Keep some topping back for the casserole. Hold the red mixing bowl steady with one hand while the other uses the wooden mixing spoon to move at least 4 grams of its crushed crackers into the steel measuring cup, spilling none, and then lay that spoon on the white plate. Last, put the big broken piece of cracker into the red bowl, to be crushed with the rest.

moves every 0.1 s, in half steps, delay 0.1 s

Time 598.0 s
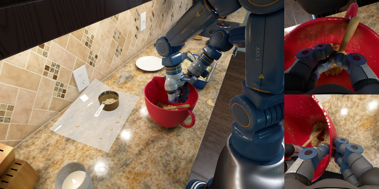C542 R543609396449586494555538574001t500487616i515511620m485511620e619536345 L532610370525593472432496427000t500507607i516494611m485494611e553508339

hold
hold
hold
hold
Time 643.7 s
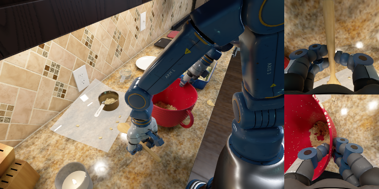C542 R543609396449586494555538574001t500487616i515511620m485511621e619536345 L497626326504600491426497433008t500516607i516485609m485485609e544512324

L526546475504494499500
L510536490
L502530499500498500500
L500524500
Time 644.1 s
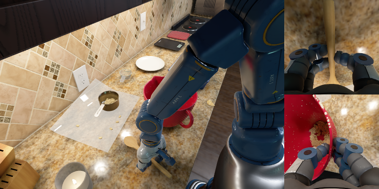C542 R543609396449586494555538574001t500487616i515511620m485511621e619536345 L503637320505600496429500429008t500516606i516485610m485485609e540516317

L501514502t500495497i499504497m500505497
L500504500
L500500500
hold
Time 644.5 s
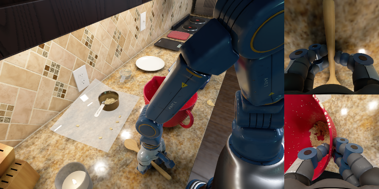C542 R543609396449586494555538574001t500487616i515511620m485511621e619536345 L503640320505600496430500429008t500516607i516485609m485485609e537518316

Lt500496497i500504498m500504498
Lt500498499i500502499m500502499
Lt500501500i500499500m500499500
Lt500501500
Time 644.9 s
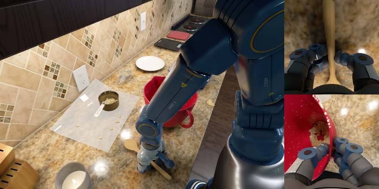C542 R543609396449586494555538574001t500487616i515511620m485511621e619536345 L503640320505600496430500429009t500516607i516485609m485485609e537518316

Lt500502500i500498500m500498500
Lt500502500i500498500m500497500
Lt500505500i500495500m500495500
Lt500507500i500494500m500494500
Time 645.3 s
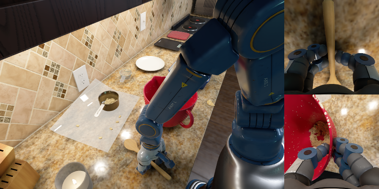C542 R543609396449586494555538574001t500487616i515511620m485511621e619536345 L503640320505600496430500429013t500518607i516483610m485483609e537518316

hold
Lt500504501
Lm500498500
hold
